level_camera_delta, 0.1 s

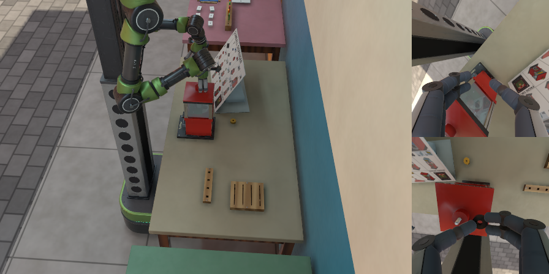R -18 1217 1425, 0 100 5, 11 5 -99, 12, tips 0 -15 129, 12 15 131, -12 15 131. L -67 1270 1648, -31 92 -23, 77 39 51, 32, tips 0 25 145, 12 -24 146, -12 -24 147. Base. Camera 1538, 0 74 68, 100 0 0

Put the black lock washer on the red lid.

R487489541502500500488t500504498i500498499m500498498 L500500500500500500499t500500500i500500501m500500500 B500500500
